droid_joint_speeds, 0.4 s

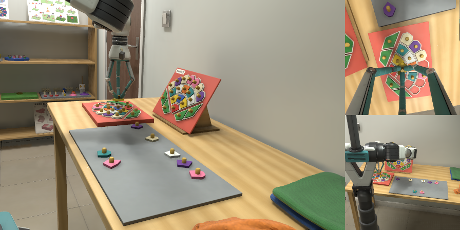R joints 62 28 -82 100 65 -89 -55, 550 -53 863, 0 1 -100, -58 81 0, 8, tips 0 -11 198, 9 5 199, -8 4 199. Torso joints 448. Base. Camera -68 -1098 1125, 63 73 -26, 76 -64 6

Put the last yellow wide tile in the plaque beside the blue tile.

[0.09, -0.21, -0.10, -0.26, 0.06, 0.07, -0.73, 1.00, 0.000, 0.000, 0.000, 0.000, 0.000, 0.000, 0.000, 0.000, 0.000, 0.000, 0.000, 0.000, 0.000]
